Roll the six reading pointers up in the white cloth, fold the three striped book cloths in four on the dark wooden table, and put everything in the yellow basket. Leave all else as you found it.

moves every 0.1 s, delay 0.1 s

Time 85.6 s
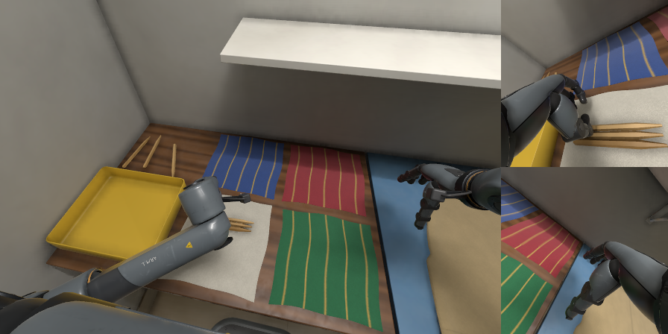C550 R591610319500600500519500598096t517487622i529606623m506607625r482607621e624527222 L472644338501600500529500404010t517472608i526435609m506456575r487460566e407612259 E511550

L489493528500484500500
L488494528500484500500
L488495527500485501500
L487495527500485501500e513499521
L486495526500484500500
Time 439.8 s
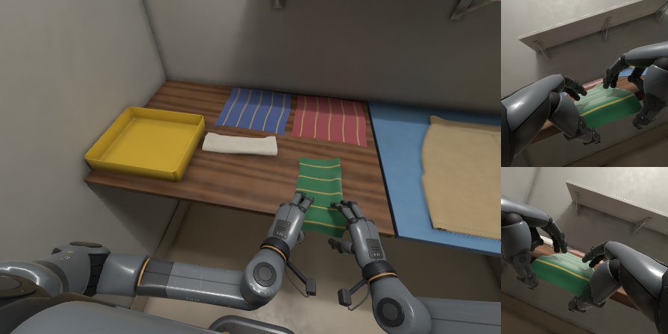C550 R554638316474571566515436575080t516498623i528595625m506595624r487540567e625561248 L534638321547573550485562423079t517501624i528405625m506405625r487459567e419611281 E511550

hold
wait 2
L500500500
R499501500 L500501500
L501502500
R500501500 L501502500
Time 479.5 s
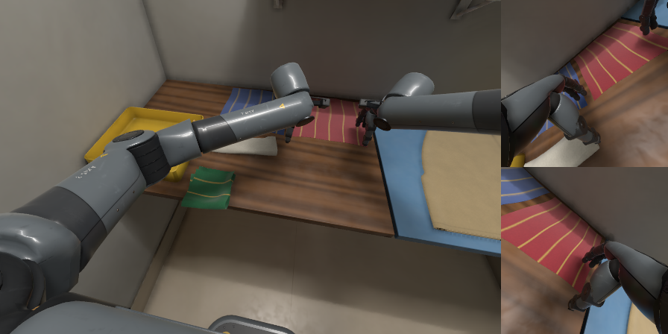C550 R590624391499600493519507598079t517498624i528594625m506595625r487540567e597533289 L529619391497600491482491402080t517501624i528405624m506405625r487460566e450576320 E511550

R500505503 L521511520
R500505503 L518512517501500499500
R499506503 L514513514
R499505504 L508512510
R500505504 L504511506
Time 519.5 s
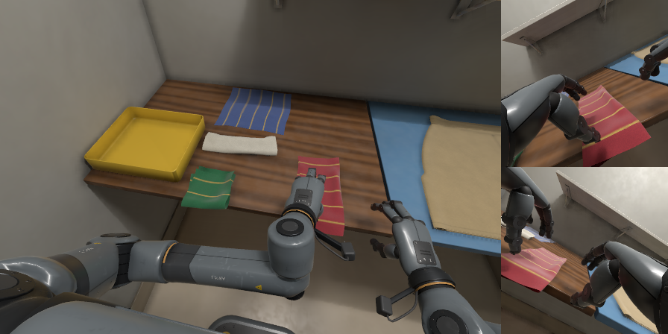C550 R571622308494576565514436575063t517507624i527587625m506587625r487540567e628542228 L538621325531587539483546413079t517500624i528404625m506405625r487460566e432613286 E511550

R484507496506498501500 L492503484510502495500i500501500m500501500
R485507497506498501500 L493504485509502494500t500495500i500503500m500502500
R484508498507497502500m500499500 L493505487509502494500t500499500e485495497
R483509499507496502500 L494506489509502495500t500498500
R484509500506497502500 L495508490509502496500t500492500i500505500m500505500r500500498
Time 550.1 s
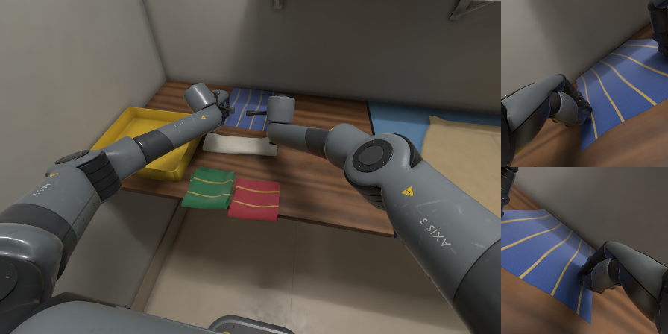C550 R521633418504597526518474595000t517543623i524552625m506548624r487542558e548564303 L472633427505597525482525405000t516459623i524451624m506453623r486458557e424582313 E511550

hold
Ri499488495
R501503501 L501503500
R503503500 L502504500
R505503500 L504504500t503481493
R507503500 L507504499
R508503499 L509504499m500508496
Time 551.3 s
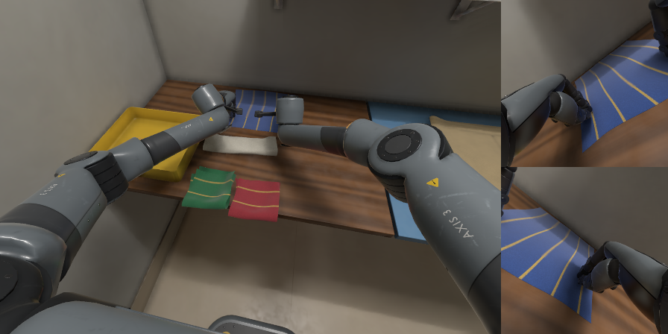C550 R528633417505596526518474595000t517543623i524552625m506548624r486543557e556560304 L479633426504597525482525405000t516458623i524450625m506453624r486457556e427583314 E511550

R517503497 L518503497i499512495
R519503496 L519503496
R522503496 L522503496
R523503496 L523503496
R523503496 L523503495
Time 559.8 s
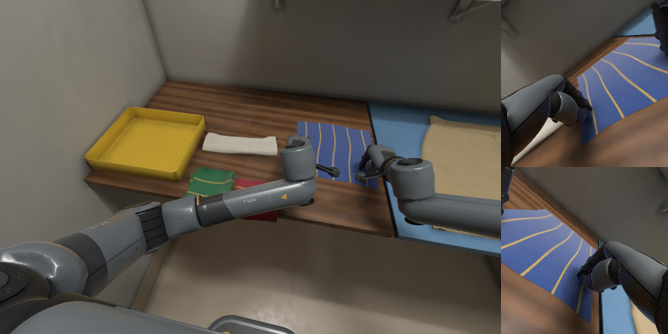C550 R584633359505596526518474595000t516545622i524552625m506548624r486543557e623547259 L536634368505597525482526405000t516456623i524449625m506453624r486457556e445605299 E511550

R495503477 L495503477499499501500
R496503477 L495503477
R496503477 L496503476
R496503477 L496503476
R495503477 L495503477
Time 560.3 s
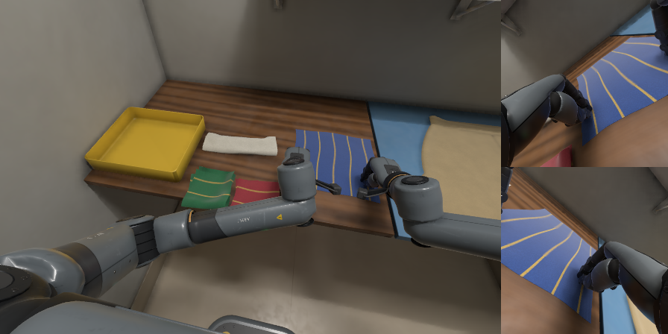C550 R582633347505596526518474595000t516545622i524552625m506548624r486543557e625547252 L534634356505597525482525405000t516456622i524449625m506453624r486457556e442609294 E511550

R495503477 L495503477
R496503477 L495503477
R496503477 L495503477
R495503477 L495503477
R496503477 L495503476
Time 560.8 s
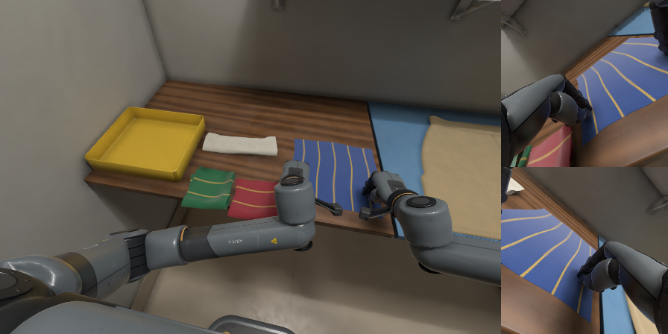C550 R580633335505596526518474595000t516545622i524552625m506548624r486543557e627545244 L531634343505597525483525405000t516456622i524449625m506453624r486457556e438613288 E511550

R496503477 L495503476
R496503478 L496503478
R496502480 L496503480
R497502483 L497503483
R497503486 L497503485
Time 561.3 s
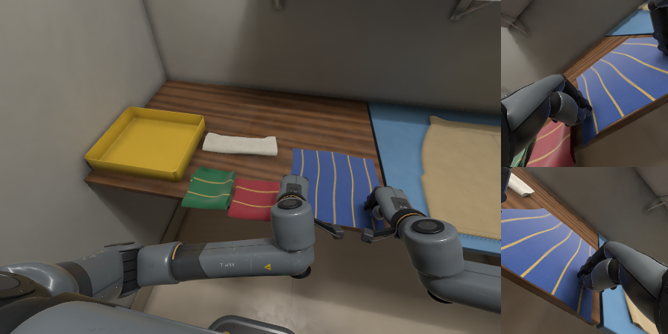C550 R577633324505596526518474595000t517545622i524552625m506548624r486543557e628544238 L529634332505597525482525405000t516456622i524449625m506453624r486457556e436615283 E511550

R498503489 L498503489
R499502492 L498503492
hold
hold
hold
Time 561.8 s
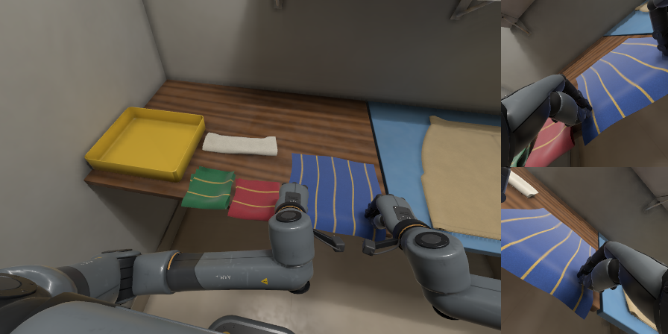C550 R576633319505596526518474595000t517545622i524552625m506548624r486543557e628543235 L528634326505597525482525405000t516456622i524449625m506453624r486457556e434616280 E511550

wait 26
R500498499 L500498499
R500494499500500500500 L500493499501500500500
R500491500502500499500t502511496i499492497m500496498r500499502 L500490500503500499500t502489495i499508496m500504497r500501502
R500490500505500499500t501502499i500497498m500501499r500498506 L500490500505500499500t501496499i500502499m500498499r500503506
R500491499506500499500t500491501i501507500m500511501r500498507 L499491499506500499500t500508501i501494499m500488501r500501507
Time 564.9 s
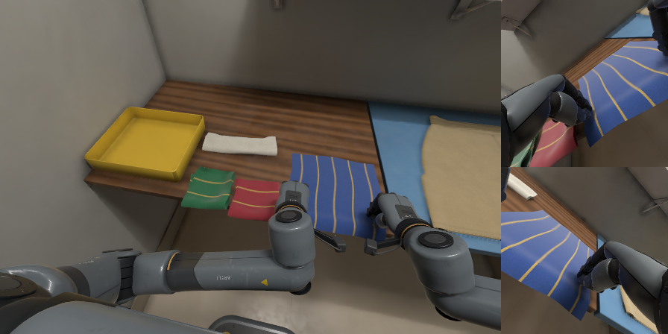C550 R576630319505596528518472594000t517544623i524552625m506548624r487542558e628542234 L528631326505596527482528406000t516457623i524449625m506453624r487458557e435616280 E511550

R501493498506500498500t500495501i500502500m500506501 L499492498507500499500t500504501i500497500m500494501r500501508
R501494497507500498500t500491501i501507500m500509501r500500505 L499494497508500499500t500509501i501490501m500490501
R500495496508500499500t500496500i500502500m500503500r500500503 L499496496508500499500t500503500i500497500m500497500r500501503
R500497493508500499500t500493500i501507500m500507500 L498497494508500498500t500507500i501493500m500493500
R500499490509499498500t500498500i500501500m500501500 L498498492509500498500t500502500i500500499m500499500e492499501
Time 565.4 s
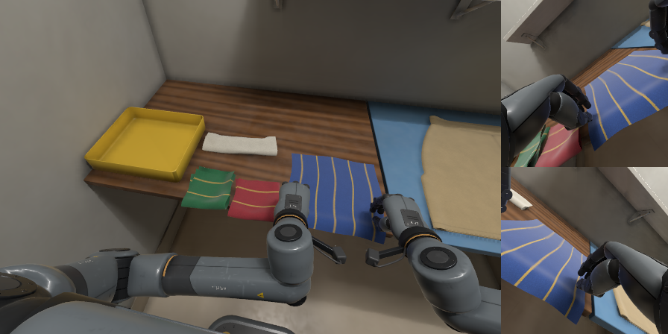C550 R577626318508591540517459590006t517535624i525558625m506558625r487540566e628542231 L528627325507591540483541410007t516465624i525441625m506441624r487460566e433616280 E511550

R500500485510500497500t500494500i501506500m500506500 L497499490510500498500t500506500i501494500m500494500
R499500482511500498500t500498500i500502500m500502500 L496499487511499498500t500502500i500498500m500498500
R498499480511500498500t500493500i501507500m500507500 L496500485511499498500t500507500i501493500m500493500
R499499480511500498500t500498500i500502500m500501500 L496500485511500498500t500502500i500498500m500498500
R499500483511500498500t500494500i501506500m500506500 L496500487511500498500t500507500i501493500m500493500
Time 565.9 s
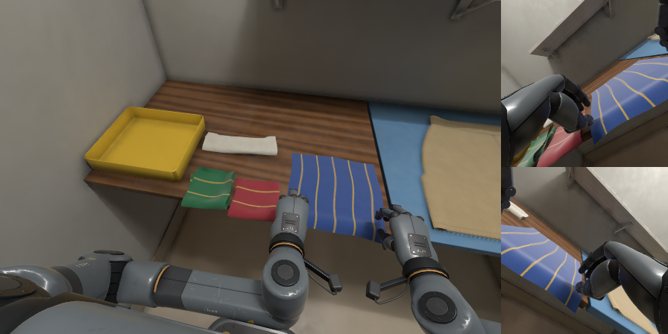C550 R576625309511581557515442580020t517529624i525565625m506565625r487540566e628544228 L526625319511581558485559420020t516471624i525435625m506435624r487460567e429615279 E511550

R498501486511499498500t500499500i500501500m500501500 L497501489511500498500t500502500i500498500m500498500
R498503489511499498500t500493500i501506500m500507500 L498503491511500498500t500507500i501493500m500493500
R499506491511500497500t500498500i500501500m500501500 L498506493511500498500t501502500i500499500m500499500e499498502
R499509493511500497500t500493500i501506500m500506500 L498509493511499498500t501507500i501494500m500494500e500499503
R498511494510500498500t500499500i500501500m500501500e499523513 L499511494510499498500t500502500i500499500m500499500
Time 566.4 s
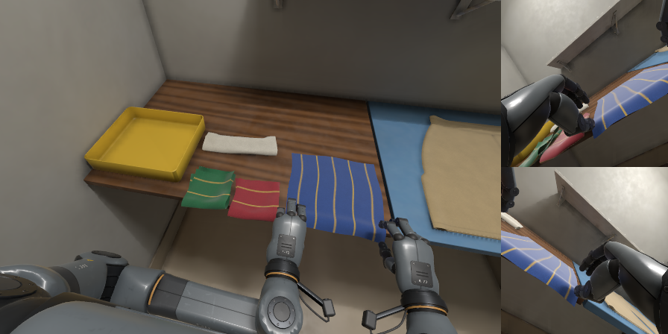C550 R576626303514567573512425566030t516523624i526570625m506570625r487540566e628551229 L524627314514566573487575435032t517477624i526429625m506429625r487460567e427615278 E511550

R499512495509500499500t500494500i501506500m500506500 L500512495509500498500t500507500i501493500m500493500
R499512497508500498500t500499500i500501500m500501500 L499512497508500499500t500502500i500498500m500498500
R500512499506500498500t500494500i501506500m500506500 L499512499506500499500t500507500i501493500m500493500
R500512501505500499500t500499500i500501500m500501500 L500512501504500499500t500502500i500499500m500499500
R500512504504500500500t500493500i501506500m500506500 L501512504504500499500t500507500i501494500m500494500
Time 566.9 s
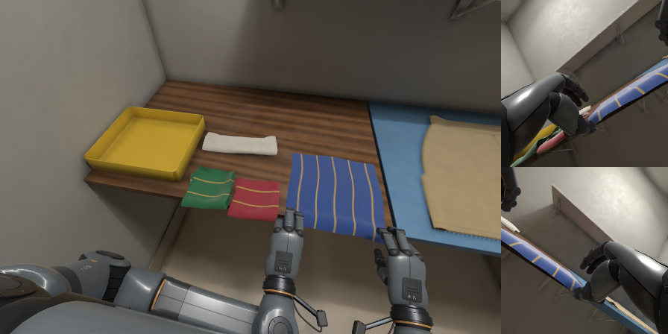C550 R576631302516554582510416554042t516518624i526576625m506576625r487540566e627563234 L524632312516554583490584447045t517484624i526422625m506422625r487460567e427615278 E511550

R501511506503500500500t500499500i500501500m500501500 L502511507503500499500t500502500i500499500m500499500
R502508508502500499500t501494500i501506500m500506500 L502508508502500500500t500506500i501494500m500494500
R502506508t501494500i501506500m500506500 L501506508
R501503509 L501503509501500500500
R502501510 L502501510
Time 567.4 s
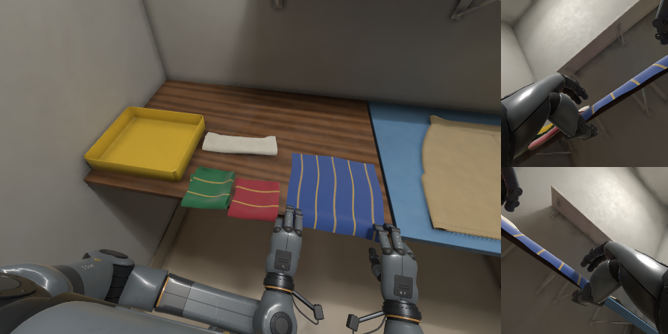C550 R576636305516550585509414550056t517511624i527583625m506583625r487540566e625569237 L525637316516550585490586451058t517490624i527416625m506416625r487460567e429616279 E511550

R502501511 L502501511
R502501512 L502501511
R502500510 L502500509
R501499506 L501499507
R501497503 L501497503
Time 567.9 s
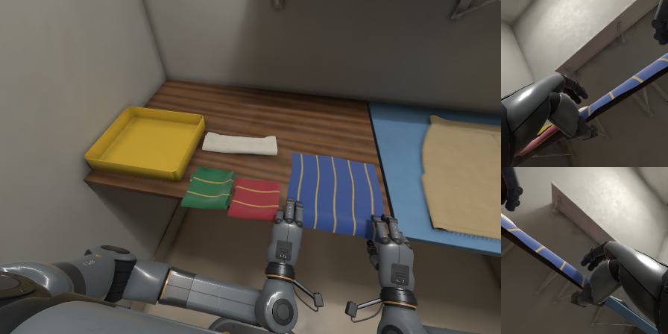C550 R577636311516551585509414550059t517509624i527585625m506585625r487540566e625569239 L526637322516550585490587451059t517491624i527415625m506415625r487460567e430615281 E511550

R500494501t500502500i500499500m500498500 L500495501t500498500i500502500m500502500
R500494499t500505500i500500499 L500494499t500494500
R500495498t500510499i500497499m500496499r500500498 L499495498t500497500m500502500
R499496498t500503500i500497500m500496500r500500501 L499495498
R499496499t500502500m500498500r500500501 L500495498t500494500i500503500m500504500r500500499
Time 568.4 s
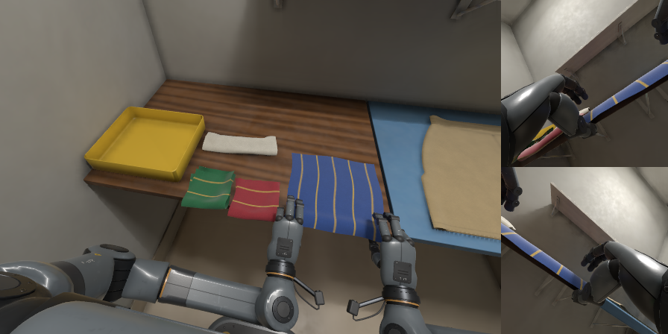C550 R577634311516551585509414550050t517515623i527583624m506582624r487540566e626568238 L526635322516550585490587451054t517487624i527417625m506417625r487460567e429615281 E511550

R500495499t500507499i500495500m500495499r500500499 L500495499t500499500i500502500m500502500r500500501e500498503
R500495498t500504500m500496500r500500501 L500496499t500496500i500505500m500505500r500500501e500498503
R499496498i500495500m500495500r500500501 L499496499t500497500i500505500m500505500e499499502
R499496498t500502501i500495500m500496501r500500501 L499497498i500505500m500505500
R500496499m500496500 L500497498t500496500i500505500m500505500r500500499
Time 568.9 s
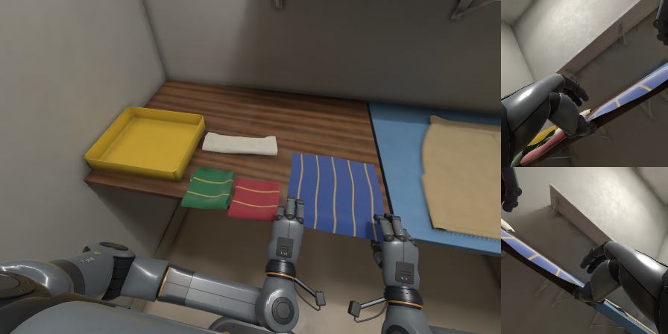C550 R577632310516551585509414550040t517519623i526577625m506576624r487540567e626566237 L526632321516550585490587451043t517483624i526423625m506423625r487460567e429614282 E511550

R500497499t500503500i500495500m500495500 L500497498t500496500i499505500m500505500
R499498498t500504500i500495500m500495500 Lt500496500i499505500m500505500
Rt500505500m500495500 L499499499t500496500i499505500m500505500
R500500498i500495500m500495500 L499500498t500496500i499506500m500505500
Rt500504500i500496500m500495500 Lt500496500i499506500m500505500
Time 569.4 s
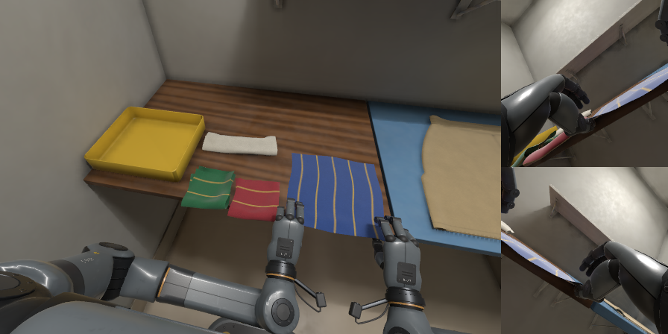C550 R577630310516551585509414550028t517525624i526570625m506569625r487540567e626565237 L526631320516550585490587451031t517478624i526430625m506430625r487460566e429614282 E511550

R500500498t499504500i500495500m500495500 L500500498t500495500i499506500m500505500
R500501498t499504500i500495500m500495500e499500504 L500500498t500495500i499506500m500505500
Rt500505500i500495500m500496500 Lt500495500m500505500
R499501499t500505500i500495500m500495500 L499501499t500495500i499506500m500505500
Rt500505500i500495500m500496500 L499502498t500495500m500505500
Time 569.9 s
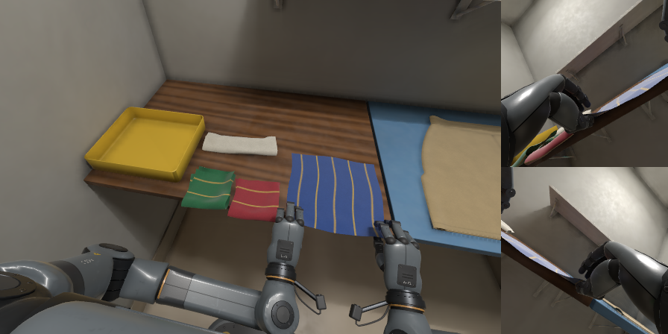C550 R577631309516550585509414550015t517531624i525562625m506561625r487540567e626565237 L526632319516550585490587451016t517471624i525439625m506438625r487460566e429614281 E511550

R499501498t500505500i500495500m500495500 Lt500495500i499506500m500506500
R499502498t500505500i500495500m500495500 L500501499t500495500i499507500m500506500
Rt500505500i500495500m500495500 L500502499t500495500i499507500m500506500
R500501499t500505500i499495500m500495500 Lt500495500i499507499m500506500
Rt500505500i499494500m500495500 Lt500495500i499506499m500506500
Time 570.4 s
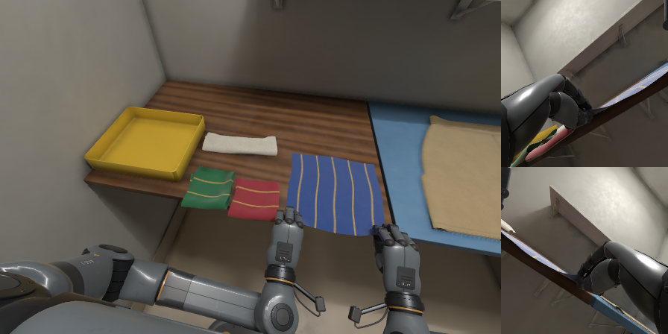C550 R577632308516551585509414550000t517538624i524555625m506554625r487540567e626566237 L525633319516550585490587451000t517464624i524447625m506447625r487460566e429614281 E511550

Rt500506499i499494499m500494499 Lt500494500m500505500
Rt500508499i499493498m500494499 Lt500493499
Rt501511497m500495497r500500499 Lt501493498m500503498
Rt502519494i499491497m500491495r500500497 Lt502485495i499508497m500508496r500500498
Rt503526490i499487495m500487493 Lt503478492i499512496m500511494r500500497
Rm500487493r500500497 Lt503476491i499513495m500511494
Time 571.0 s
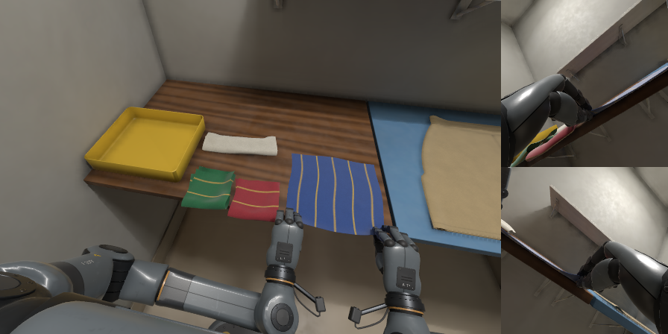C550 R577632308516551585509414550000t517538625i524553626m506553626r487540566e626566237 L525633319516550585490587451000t516462625i524449625m506451625r487460566e429615281 E511550

Rr500500497 Lr500500497
Rr500500497 Lr500500497
Rr500500497
Rr500500497 Lr500500497
hold
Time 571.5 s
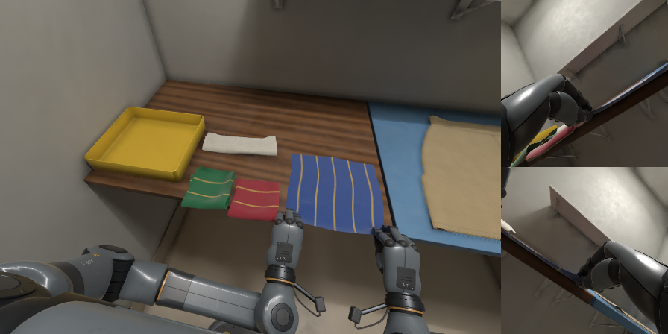C550 R577632308516551585509414550000t517538625i524552625m506553626r487540561e626566237 L525633319516550585490587451000t516462625i524449625m506453625r487460561e429615281 E511550

R500499501r500501497 L500499500499500500500r500499497
R500498502499500501500 L500498501498500500500
R500496503497500501500 L500496503497500500500r500499498
R501494504496500501500r500501499 L501495504496500501500r500499499
R502493506495501501500 L501493505495500501500r500499499
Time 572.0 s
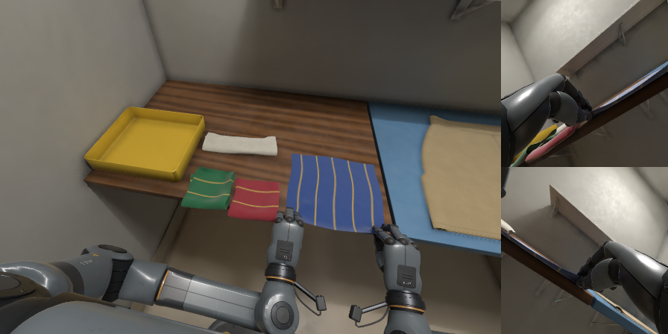C550 R577631308515553584510415552000t517538625i524552625m506553626r487541557e626564237 L525632319516552584490585449000t516462625i524449625m506453625r487459558e428614281 E511550

R501492507493500501500r500501499 L501491507493500501500r500499499
R501489509492500502500 L501489509492501501500r500499499
R502487510491500502500 L502488509491501502500
R502487511490500502500 L502487511490500502500
R503486513489500502500 L502486513488500502500
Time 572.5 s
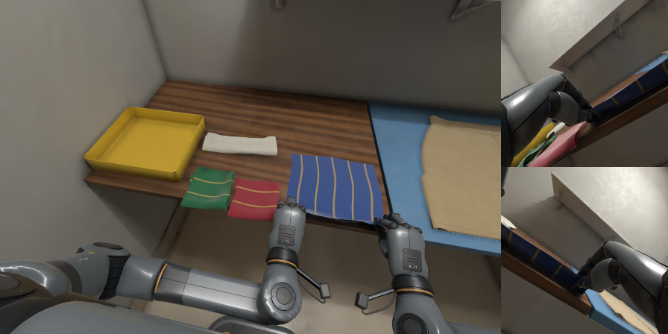C550 R578627313514564576512423563000t517538625i524552625m506553626r486543556e628555234 L526627323514563576488577438000t516462625i524449625m506453625r486457556e427614282 E511550

R503485514488500503500 L502485514487500502500e503498507
R503485514487500503500 L503485514487500502500
R503485515487500503500 L503485514488501502500
R503485515487500503500 L503485514488501502500
R503485515487500503500 L503485515487500502500
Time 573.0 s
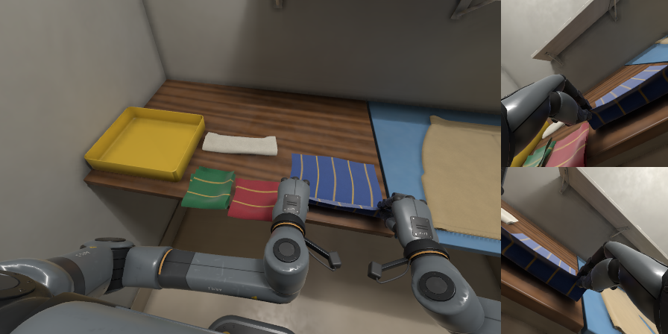C550 R579619320511580559515440579000t517538625i524552625m506553626r486543556e628542229 L528620330511580559485560421000t516461624i524449625m506453625r486457556e430613285 E511550

R503485516487500502500 L503485516487500503500
R503485516487500502500 L503486516487501503500
R503486516487501503500 L503487516487501503500
R503488516487501503500 L502489515487500502500
R503490516487500503500 L503490515487500502500e517494512
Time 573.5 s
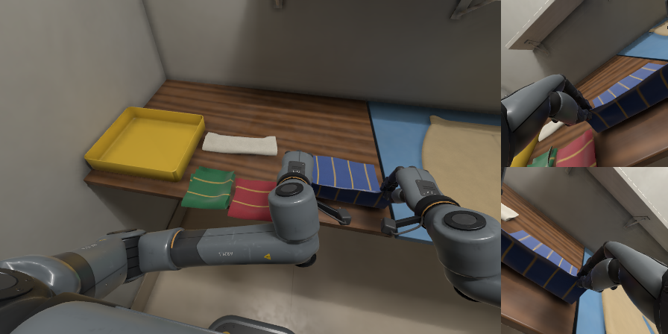C550 R581612328507593537518462591000t517538625i524552625m506553626r486543556e627535228 L529613338507593537483537409000t516461624i524449625m506453625r486457556e438612289 E511550

R503492516487500503500 L503492516487500503500
R503494515487500503500 L503493516487500503500
R504495515486500502500 L503495516486500503500
R503496516486500502500 L503496516486501503500e516488515
R503499517486501503500 L504499517487501502500e510484519
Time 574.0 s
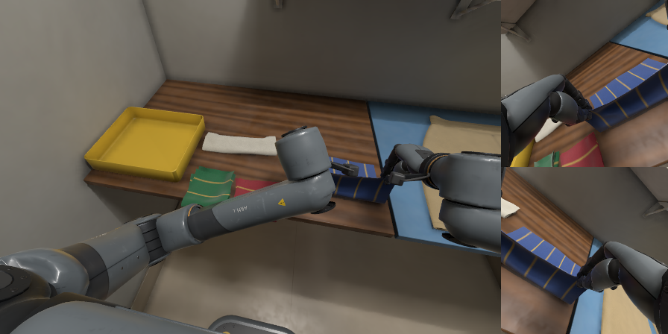C550 R582608336502599513518487597000t517538625i524552625m506553626r486543556e626533235 L531610346502599512482512402000t516461624i524449625m506453625r486457556e448608295 E511550

R503502518487501503500e496495528 L504502518487500502500e509484518
R503505519487500503500 L504506519487500503500e509484516
R504508520487500502500 L505509519488501502500e506482517
R504511520488500502500 L504510520488501502500e506483515
R504512520489500502500 L504511521489500502500e508483513
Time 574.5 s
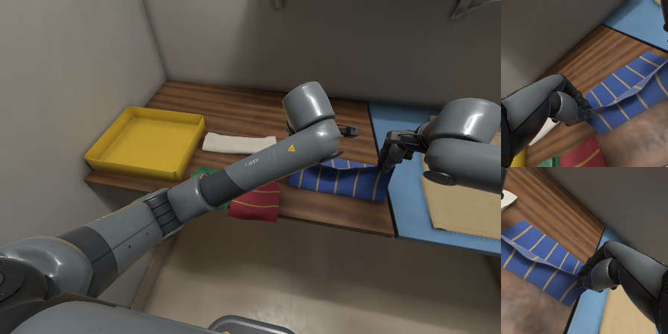C550 R584610345497599487518513597000t517538625i524552625m506553626r486543556e624532250 L532612355497599487481486403000t516461624i524449625m506453625r486457556e453599305 E511550

R504514520489500502500 L505514520490500502500e507482514
R504517520490500502500 L505517520490500502500e507483512
R504517520492500502500i499487495 L504518519491500501500e508484510
R503516518493500501500 L504517517493500501500e507483510
R503515515494500501500 L503515515495500501500e507486508
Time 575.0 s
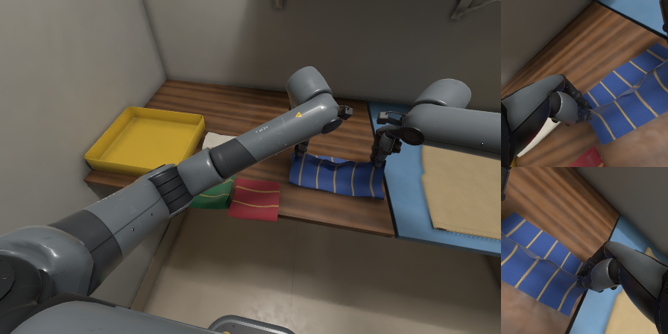C550 R586620356493594467517534593000t517538625i524552625m506552626r486543556e616536269 L534621366493594466483465408000t516461624i524449625m506453625r486457556e459588313 E511550

R502514513496500501500 L503513513496500500500e507488506
R502512512497501500500 L503513510497500500500e506489505
R502510509498501500500t503526490 L502511509498500500500e505491504
R502508507498500500500 L502508507498500500500e505493503
R501506505 L501505505
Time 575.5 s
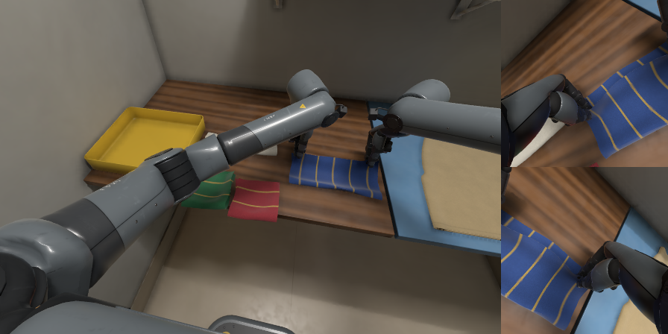C550 R587626362492591460517541590000t516538625i524551625m506552626r486543556e612540276 L535627372492591459483459410000t516461624i524449625m506453625r486457556e462583315 E511550

R500503503 L501503503499500500500
R501501501500500500500
hold
hold
hold
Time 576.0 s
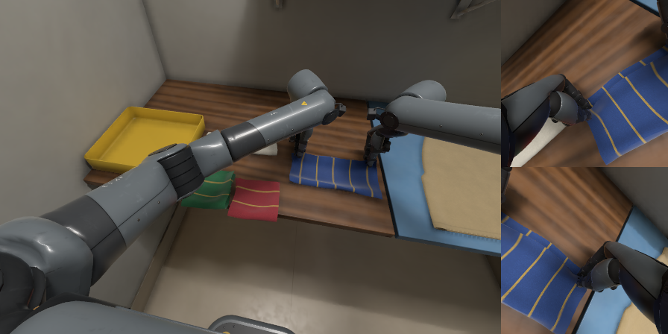C550 R587627363492591459517542589000t517538625i524551625m506552626r486543556e611542278 L536628374492590458483457411000t516461624i524449625m506453625r486457556e464581316 E511550

hold
hold
Rm500488494
hold
hold
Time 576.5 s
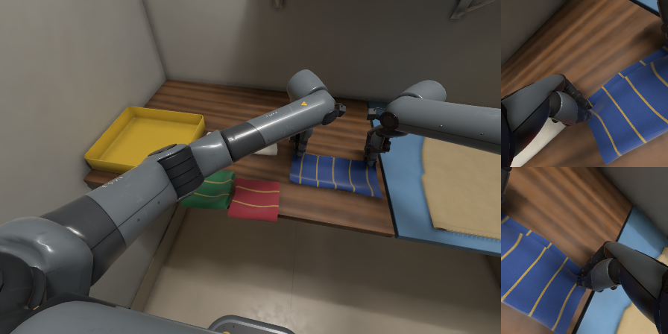C550 R587627363492591459517542589000t517538625i524551625m506551625r486543556e611541278 L536628374492590458483457411000t516461624i524449625m506453625r486457556e464581316 E511550

hold
Ri499488495
hold
hold
hold
hold
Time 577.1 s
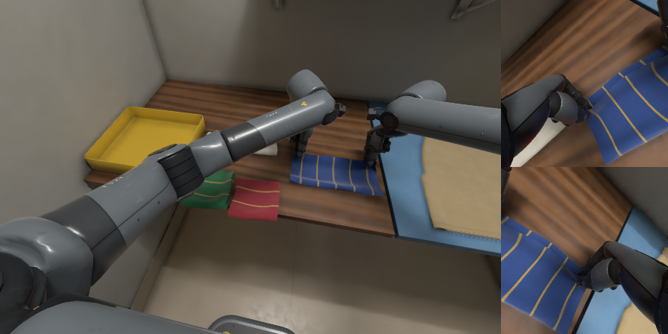C550 R587627363492591459517542589000t517539625i524551625m506551625r486543556e611541278 L536628374492590458483457411000t516461624i524449625m506453625r486457556e464581316 E511550

hold
hold
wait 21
L500501500
R500502501 L500503501
R500505502 L500505502
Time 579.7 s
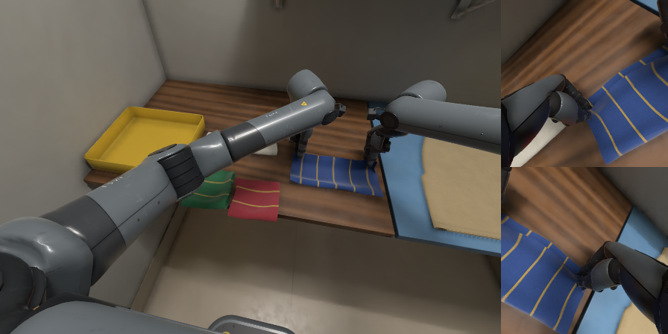C550 R587627363492591459517542589000t517539625i524551625m506551625r486543556e611541278 L536628374492590458483457411000t516461624i524449625m506453625r486457556e464581316 E511550

R500506502 L500505503
R500504502 L500504502
Rt501518493i499493497m500494496r500499502 Lt503485494i499508497m500504496r500501502
Rt500504497i500503499m500504498r500499505 L499500501t502497498i500496500m500494499r500503506
Rt500494499i501510500m500510499r500498509 Lt501506499i501489500m500487499r500501507
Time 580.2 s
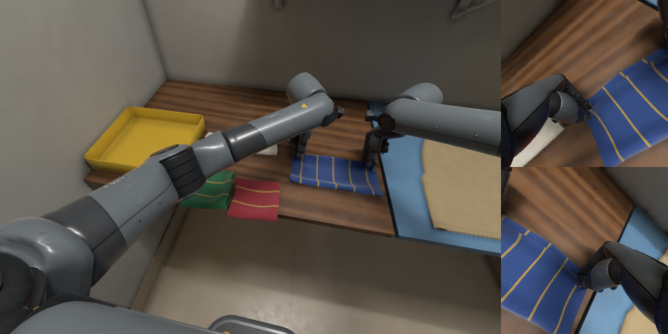C550 R587629364492591459517542589000t517539625i524552625m506551625r486542557e610543279 L536631375492590458483457411000t516460624i524449625m506452625r486457556e465581315 E511550

Rt500492499i501513500m500510499r500499508 Lt500509500i501490499m500487500r500500507
Rt500491500i501509500m500508501 Lt500510501i501491499m500489501r500500506
Rt500496500i500503500m500503501 Lt500505501i500497500m500496501
Rr500500501 Lt500501500r500501502
Rt500498500i500501500m500502500 Lt500502500i500499500m500499500
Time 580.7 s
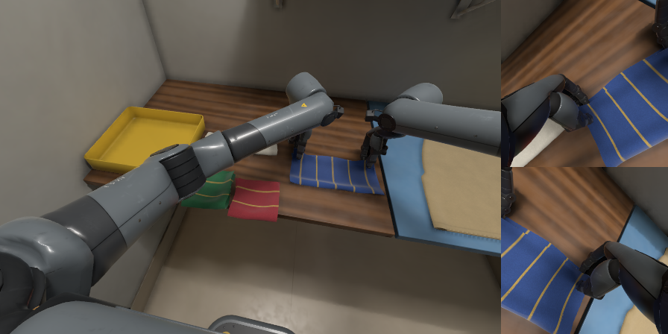C550 R587629364492591459517542589015t517531623i525563625m506562625r487541566e610543279 L536631375492590458483457411015t517469624i525437625m506437625r487459567e465581315 E511550

R500499501 L500499500i500498500
R500498501 L500498501
R500496501t500496500i500503500m500504500 L500496501t500504500i500496500m500496500
R500495501t500497500i500502500m500502500 L501495501t500502500i500498500m500498500
R501493502t500494500i501505500m500505500 L501493501t500506500i500495500m500494500
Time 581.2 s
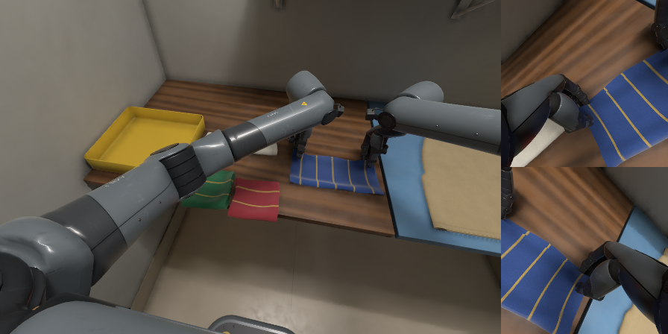C550 R587628365492591459517542589020t517528623i525565625m506566625r487541567e610543279 L536629375492590458483457411021t517472624i525434625m506435625r487460567e465580316 E511550

R501492502t500498500i500502500m500502500 L500492501t500502500i500499500m500498500
R500490502t500494500i501506500m500506500 L500490502t500506500i501494500m500494500
R499489501 L500490502
L500493501
R500498500
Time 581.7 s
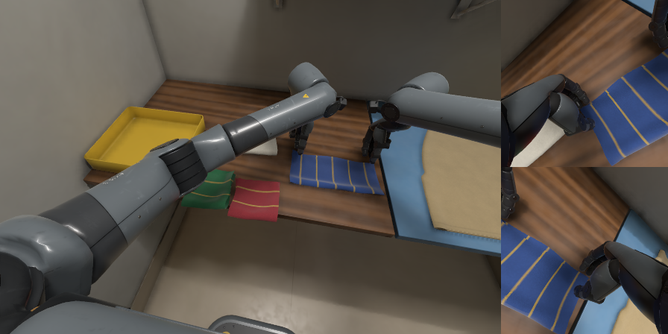C550 R588624366492591459517542589034t517522623i526572625m506572625r487541567e610541279 L536625376493590458483457411033t517478624i526428625m506428625r487460567e465578316 E511550

hold
hold
R501494498502500500500t500498500i500502500m500502500 L501494498502504500500t500502500i500499500m500499500
R502488496503500499500 L502487496503508499500
R503485495504500499500t500495500i501505500m500505500 L503484494503509499500t500506500i501495500m500494500
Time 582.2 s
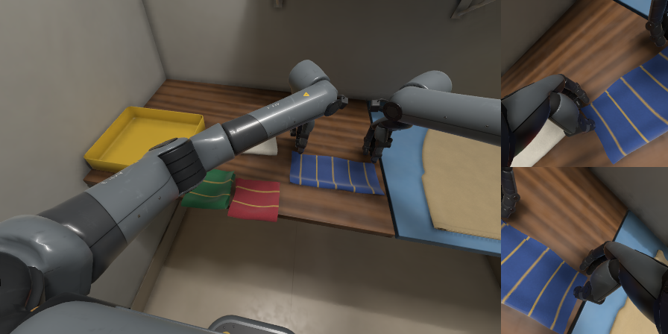C550 R588622365492592461517540590037t517520623i526574625m506574625r487541567e611540278 L536623376491591460480459411036t517479624i526427625m506427625r487460567e465578316 E511550

R502486494504500499500t500498500i500502500m500502500 L504485494503509499500t500502500i500499500m500498500
R503486493505500499500t500494500i501506500m500506500 L504487495504511499500t500506500i501494500m500494500
R504487493505500499500t500498500i500501500m500502500 L505490495504512499500t500501500i500499500m500499500
R504491492505500499500t500493500i501506500m500507500 L506494493503513498500t500507500i501493500m500494500
R504495490506500499500t500498500i500501500m500501500e508491484 L506498493503514497500t500501500i500499500m500499500
